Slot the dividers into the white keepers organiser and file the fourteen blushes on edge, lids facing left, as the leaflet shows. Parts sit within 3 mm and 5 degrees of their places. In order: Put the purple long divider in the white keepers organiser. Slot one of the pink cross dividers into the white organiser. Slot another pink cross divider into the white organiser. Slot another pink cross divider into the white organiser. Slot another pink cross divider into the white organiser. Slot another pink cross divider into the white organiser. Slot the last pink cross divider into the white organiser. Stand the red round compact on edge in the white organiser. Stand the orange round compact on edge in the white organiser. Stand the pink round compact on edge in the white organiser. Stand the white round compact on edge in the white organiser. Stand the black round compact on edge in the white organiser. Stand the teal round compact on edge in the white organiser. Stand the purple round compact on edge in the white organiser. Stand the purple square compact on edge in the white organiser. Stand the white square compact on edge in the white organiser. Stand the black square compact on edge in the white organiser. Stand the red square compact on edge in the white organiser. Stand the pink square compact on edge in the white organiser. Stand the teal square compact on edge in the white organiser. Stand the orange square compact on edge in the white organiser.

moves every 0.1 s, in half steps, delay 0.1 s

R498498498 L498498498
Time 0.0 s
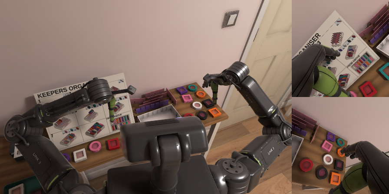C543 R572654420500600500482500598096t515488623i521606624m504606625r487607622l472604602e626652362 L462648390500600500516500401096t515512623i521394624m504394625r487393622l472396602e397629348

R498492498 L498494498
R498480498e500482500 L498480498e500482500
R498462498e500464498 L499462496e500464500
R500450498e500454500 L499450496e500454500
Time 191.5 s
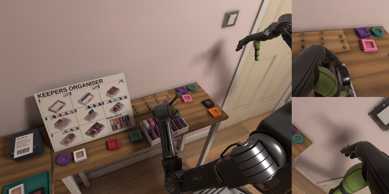C543 R632635480500600499445501583096t515488623i521606624m504606625r487607622l472604602e705634448 L537695429562576520543488411032t515487624i515424626m507456567r490458559l479459554e530692332

Lt500504500i500496500
hold
Lt500500499
Lt500499500i500497500
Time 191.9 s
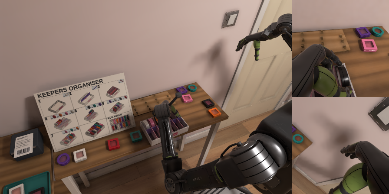C543 R632635480500600499445501583096t515488623i521606624m504606625r487607622l472604602e705634448 L537695429562576520543488411036t515490624i515423626m507455564r490458558l478460553e530692331

Li499496500
hold
Li499496499
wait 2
Lt500499500i500498500m500501503r500500502l500500502
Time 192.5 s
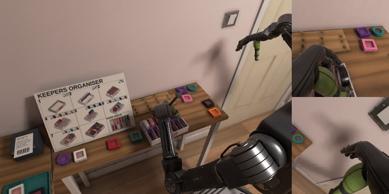C543 R632635480500600499445501583096t515488623i521606624m504606625r487607622l472604602e704634448 L537695429562576520543488411038t515490624i515419625m507455564r490458558l478460553e530692331

L500496498i500499501m500501506r500502503l500501504
L500490498t500499500i500500501m500501507r500503504
L498482500t500499500m500500506r500502503l500500503
L498466502l500500502
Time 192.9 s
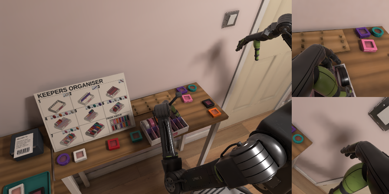C543 R632635480500600499445501583096t515488623i521606624m504606625r487607622l472604602e705634448 L537694429562576520543488411037t515489624i515418626m507457571r491461561l478460556e530692332

L499452506500502502500m500500502r500500502
L506464513504510513500l500500502
L513486520511516524500m500500501r500500502
L519496525512520528500l501500501
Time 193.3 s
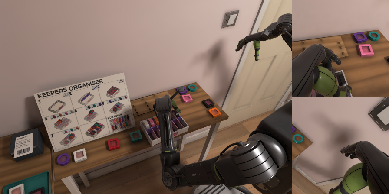C543 R632635480500600499445501583096t515488623i521606624m504606625r487607622l472604602e705634448 L538687432557580518539493408036t515488624i515418626m507457573r491461564l478460559e527689336

L525500527512520528500r500499502l501501501
L524502531512520528500
L526502532512520530500
L526502530514520530500
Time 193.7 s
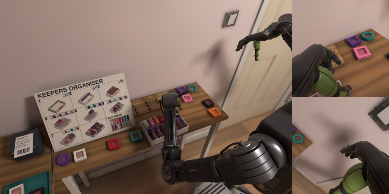C543 R632635480500600499445501583096t515488623i521606624m504606625r487607622l472604602e705634448 L542688439542589518525508403036t515488624i515418626m507456574r491460566l479461560e527688340

L524502529512520528500
L524502529512520528500
L526502530512518528500
L526504530512518528500
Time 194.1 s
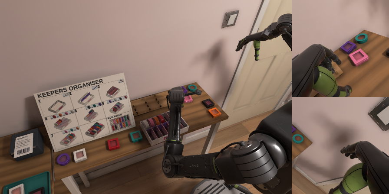C543 R632635480500600499445501583096t515488623i521606624m504606625r487607622l472604602e705634448 L547689446524595522507521402036t515488624i515418626m507456574r491460566l479461560e528686345

L524504529514520528500
L524504529512520528500
L524504529512520528500
L525504527512520528500
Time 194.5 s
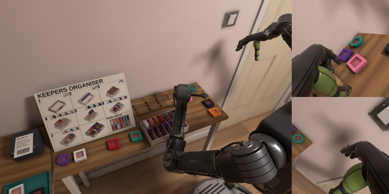C543 R632635480500600499445501583096t515488623i521606624m504606625r487607622l472604602e705634448 L552690453507596528487529405036t515488624i515418626m507456574r491460566l479461560e529685350

L527504528512520528500
L524502529512520528500
L524504529512520528500
L524504529514520528500
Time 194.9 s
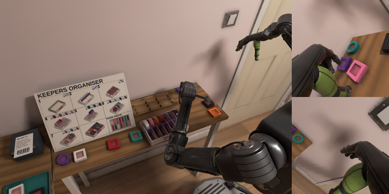C543 R632635480500600499445501583096t515488623i521606624m504606625r487607622l472604602e704634448 L557691461492593536466532411036t515488624i515418626m507456574r491460566l479461560e530683355

L525504527514520528500
L523506527512520528500
L525504527513520526500
L525506527513520526500
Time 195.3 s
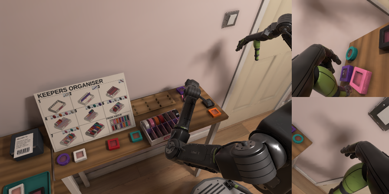C543 R632635480500600499445501583096t515488623i521606624m504606625r487607622l472604602e704634448 L562693468479586547446530421036t515488624i515418626m507456574r491460566l479461560e532681359

L522506529512520528500
L522506529512520528500
L523504527512520528500
L523504527512520528500
